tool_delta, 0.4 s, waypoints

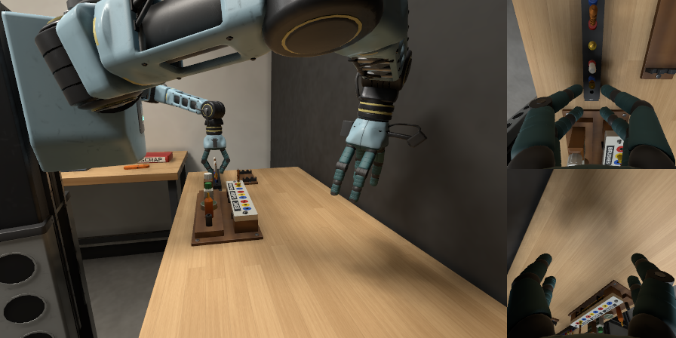R 211 158 487, -11 99 9, -64 0 -76, 110, tips 19 -63 131, 19 63 131, -19 63 131, -19 -63 131. L -146 234 921, 0 100 -1, 98 0 18, 24, tips 19 20 131, 19 -20 132, -19 -20 131, -19 20 131. Base. Camera 309, 0 25 97, 100 1 0

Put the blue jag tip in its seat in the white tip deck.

R500500499500500499499t500501500i500500500m500500500r500499500 L500500521500500500483t500493500i500509499m500508500r500492500 B500500500
